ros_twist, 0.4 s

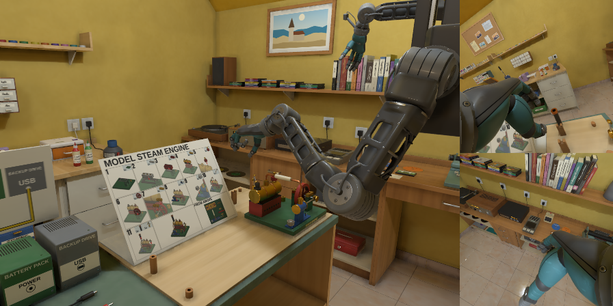R 492 -417 559, 36 33 -87, 4 -94 -34, 96, tips 15 -12 123, 21 106 124, 4 106 125, -13 107 122. L 587 210 234, 40 -11 -91, -89 -26 -36, 42, tips 15 -19 124, 24 -75 126, 6 -75 125, -10 -40 66. Base. Camera -122 1103 503, 64 -73 -24, -75 -66 1

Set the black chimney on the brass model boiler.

right_twist: {linear: {x: 0.000, y: 0.000, z: 0.000}, angular: {x: 0.00, y: 0.00, z: 0.00}}
right_gripper: {position: 0.096}
right_thumb: {thumb_x: 0.000, thumb_y: 0.000, thumb_z: 0.000}
right_index: {index_x: 0.000, index_y: 0.000, index_z: 0.000}
right_middle: {middle_x: 0.000, middle_y: 0.000, middle_z: 0.000}
right_ring: {ring_x: 0.000, ring_y: 0.000, ring_z: 0.000}
left_twist: {linear: {x: 0.070, y: 0.000, z: -0.003}, angular: {x: -0.35, y: -0.12, z: 0.59}}
left_gripper: {position: 0.042}
left_thumb: {thumb_x: 0.000, thumb_y: 0.000, thumb_z: 0.000}
left_index: {index_x: 0.000, index_y: 0.000, index_z: 0.000}
left_middle: {middle_x: 0.000, middle_y: 0.000, middle_z: 0.000}
left_ring: {ring_x: 0.000, ring_y: 0.000, ring_z: 0.000}
cmd_vel: {linear: {x: 0.000, y: 0.000}, angular: {z: 0.000}}
